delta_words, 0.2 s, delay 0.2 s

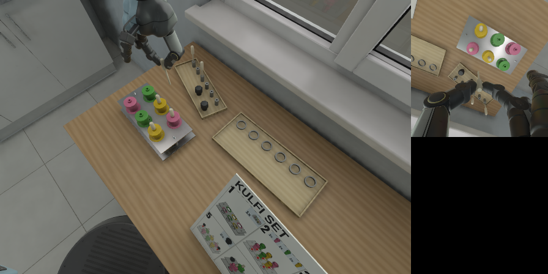R -126 413 440, 1 100 1, -91 0 42, 7, tips 0 -17 175, 30 99 175, 0 14 177, -30 98 175. Base. Camera 689, -2 90 44, 100 2 0

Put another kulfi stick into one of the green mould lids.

R left 86 down 14 near 52 tipaway 0 close 7t500508497i500498501m500486494r500499500 B500500500
